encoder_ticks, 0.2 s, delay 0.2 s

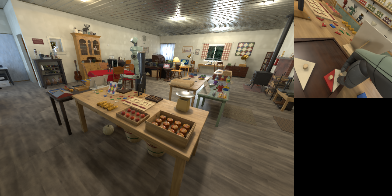R joints 51 -16 113 36 -87 -74, 356 -142 48, 0 -1 -100, 91 42 0, 7, tips 19 38 149, 21 76 150, 8 53 81, -13 50 72. Torso joints 758. Base. Camera 1854 1596 756, -76 -53 -38, -59 81 3
2625,1871,3334,2453,1058,1207,7,19,38,149,21,76,150,8,53,81,-13,50,72,758,0,0,2048

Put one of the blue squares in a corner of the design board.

2558,1888,3438,2426,1020,1360,10,20,36,149,21,77,150,8,53,85,-13,48,79,758,0,0,2048
